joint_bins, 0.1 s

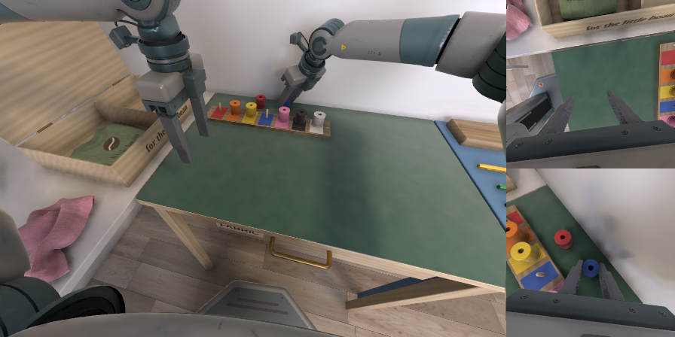R joints 107 21 -109 79 -81 54 20, 786 -32 825, 37 29 -88, 62 -79 0, 38. L joints 121 43 -93 128 118 -90 -13, 428 177 913, 0 0 -100, 99 -12 0, 80. Torso joints 472. Base. Camera 132 10 1193, 64 8 -76, 12 -99 0

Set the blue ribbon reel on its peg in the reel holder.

128 128 128 128 128 128 128 64 128 128 128 128 128 128 128 160 128 128 128 128
